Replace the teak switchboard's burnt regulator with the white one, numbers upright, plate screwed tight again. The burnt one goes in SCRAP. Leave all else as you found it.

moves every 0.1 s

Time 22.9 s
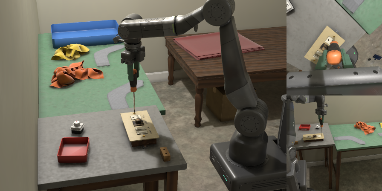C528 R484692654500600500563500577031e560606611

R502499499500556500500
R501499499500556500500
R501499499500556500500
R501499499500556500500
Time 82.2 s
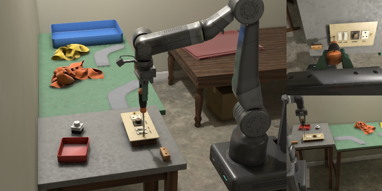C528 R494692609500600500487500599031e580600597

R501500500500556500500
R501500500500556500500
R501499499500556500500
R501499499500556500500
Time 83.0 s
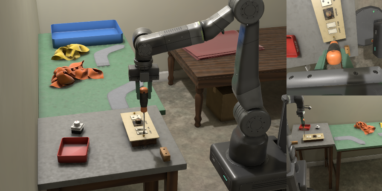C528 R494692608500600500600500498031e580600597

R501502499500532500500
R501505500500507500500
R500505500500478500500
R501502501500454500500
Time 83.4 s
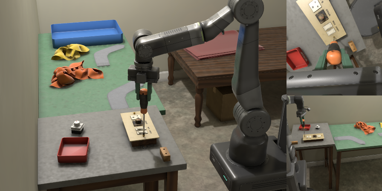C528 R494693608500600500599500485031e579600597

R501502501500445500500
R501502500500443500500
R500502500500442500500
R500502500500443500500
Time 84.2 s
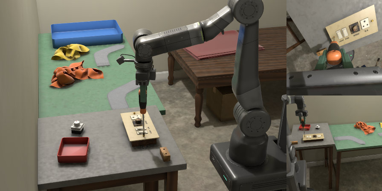C528 R494693609499600499500501600031e579600597

R500502499500442500500
R500502499501442500500
R501502499501443500500
R501502499500443499500
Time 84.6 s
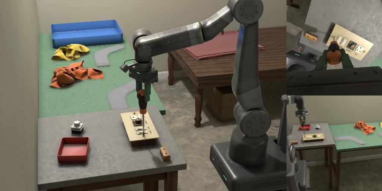C528 R494693609500600500424500565031e579600597

R501502500500443499500
R501502500500443500500
R501502499500442500500
R501502499501442499500
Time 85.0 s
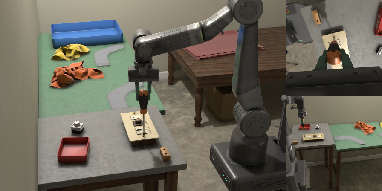C528 R494693608500600500401500483031e579600597

R501502499501443499500
R501502500500443500500
R501502500500443500500
R501502500500447500500
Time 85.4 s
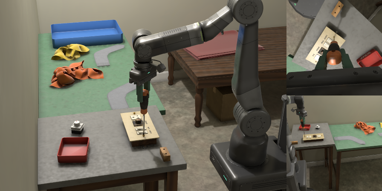C528 R494693608500600500449500414031e579600597

R501502500500466500500
hold
hold
hold
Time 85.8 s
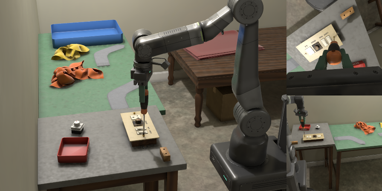C528 R494693608500600500476500403031e579600597

R501496500
R500489500501501500500
R495479504502506501500
R488474509503514501500
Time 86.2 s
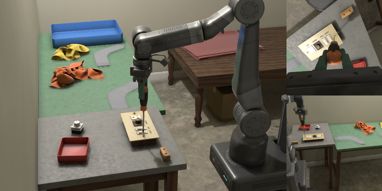C528 R493688609499600501473501404031e580600597

R477483518507528503500
R467495525510539505500
R464499527510544508500
R465499527509544509500
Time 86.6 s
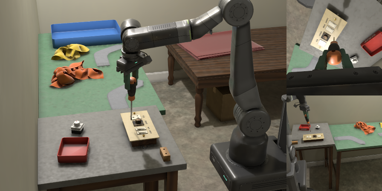C528 R480684619497599515427508432031e570602597

R467500526508541510500
R468503525508537510500
R471508522506526508500
R474513520503515505500
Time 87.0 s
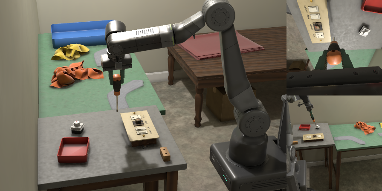C528 R466686631496596528402502480031e556607598

R476516519
R476518517
R476519517501500500500
R477519517
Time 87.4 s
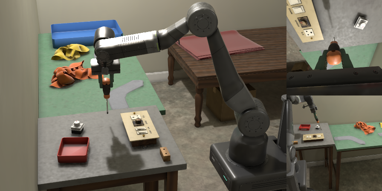C528 R455694639496596529401501486031e543613601

R478518516
R480516514
R487510509
R496504504
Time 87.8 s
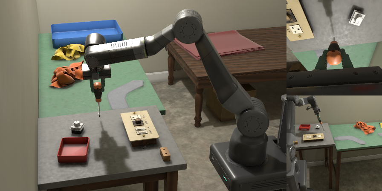C528 R446701645496595530401501486031e533619604

hold
R501499499
hold
hold
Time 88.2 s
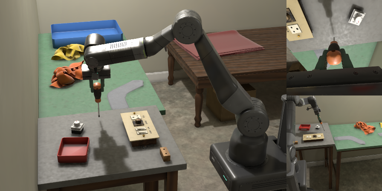C528 R446702646496595530401500486031e533620604

R501504499500500501507
R501510498
R502509494499500500500
R504506488498500500500
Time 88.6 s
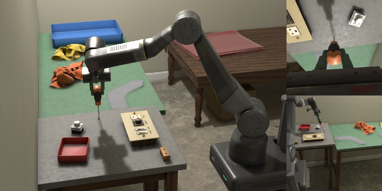C528 R446705645496596529401500486031e533620604

R505508479496500500500
R506513472494500499500
R506516470493500499500
R506518472493500498500
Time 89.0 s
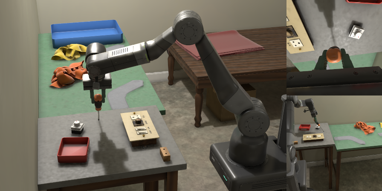C528 R447710634496597523401499486032e533619601

R506520474494500499500
R505523476494500499500
R505524479494500499500
R504526480494500499500
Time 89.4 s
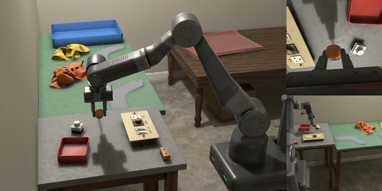C528 R449720623498599514401500486032e531621598

R504527483495500499500
R503529486496500500500
R503530488
R503529491499500500500
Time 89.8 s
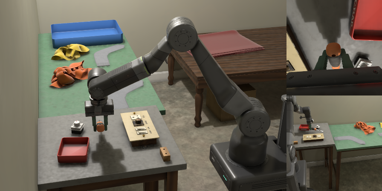C528 R450733617498600509401499486032e527624597

R502523494
R502516497
R502509499
R501505500
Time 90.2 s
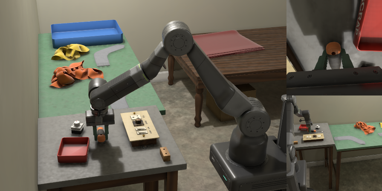C528 R450741615498600509401500486032e524627596

hold
R501500500
hold
hold
R501500500500500500518
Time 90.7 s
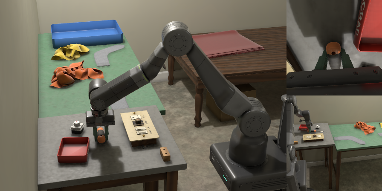C528 R450742615498600509401500486031e523627596

hold
R501499499
hold
R501497500
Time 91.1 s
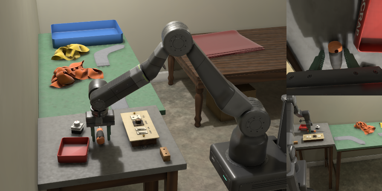C528 R450742615498600509401500486049e523627596

R501486500
R501474500499501500500
R502465500499503500500
R504463499500507500473
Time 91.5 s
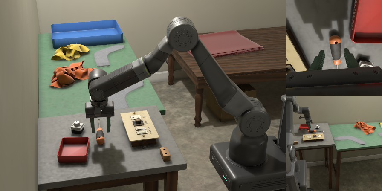C528 R451730615499600509401499489049e528623596

R510471498500518501500
R516483498499531502500
R521493498498540503500
R524498497498546503500
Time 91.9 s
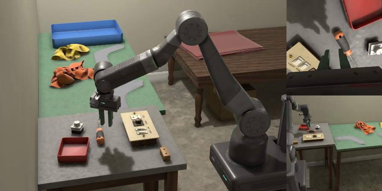C528 R458724614499600507408496539022e535618596

R525499497498548503500
R524499497499548502500
R524499497499548502500
R524500497498548502500
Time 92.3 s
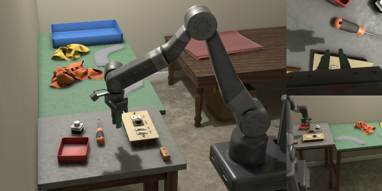C528 R468724612500600506459495591022e543613596

R525500497498548502500
R525499497499548502500
R525499497499548502500
R524499497499549501500
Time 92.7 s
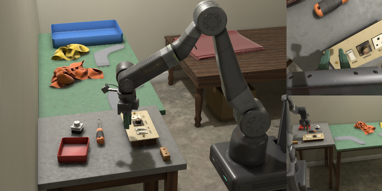C528 R479724611500600504531497595022e550609596

R524499497499549501500
R525499497498548501500
R525499497498548501500
R523501497499546501500
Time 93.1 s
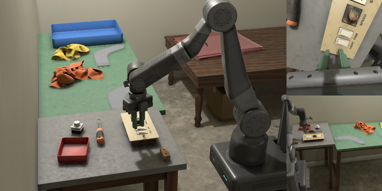C528 R490724609500600501587499549022e558606596

R518509497499535500500
R511515498499522500500
R505512500500511500500
R503505500500504500500
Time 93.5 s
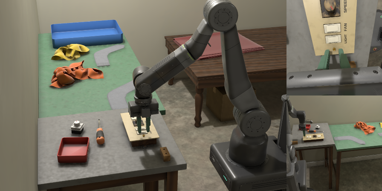C528 R494729608500600500598499521022e559606596

hold
hold
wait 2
R500506500500501501500
R499512500
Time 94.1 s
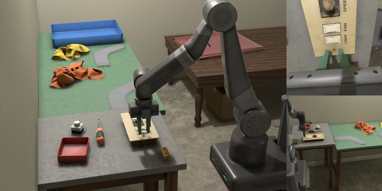C528 R494731608500600500598500520022e558606596

R500512500
R501509500
R501504500
hold
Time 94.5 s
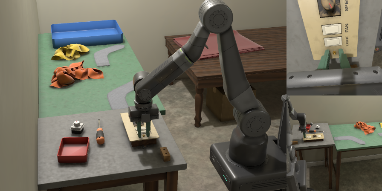C528 R493734608500600500598500520022e555607596

hold
R501500500500500500478
hold
hold
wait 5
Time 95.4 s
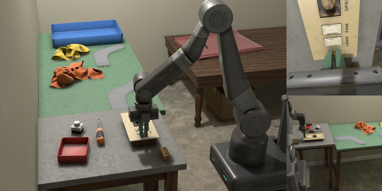C528 R493734608500600500598500520007e555607596

R501493500
R502486499
R506478495
R513474488
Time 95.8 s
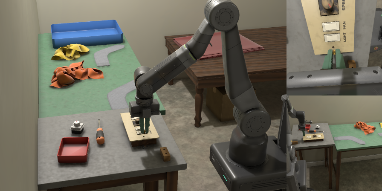C528 R495727607500600500598500520007e560605595

R527481475
R538494465
R539503464
R533508469
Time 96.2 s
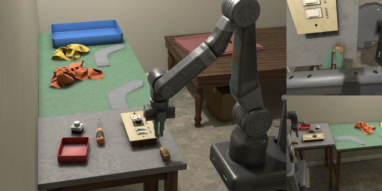C528 R510725592499600501598500520007e575601593

R521518481
R509525492
R502519498
R500508499
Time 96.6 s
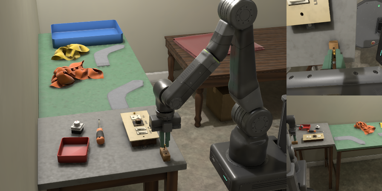C528 R513733588500600500598500520007e572602590

R501502500
hold
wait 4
R499500501
hold
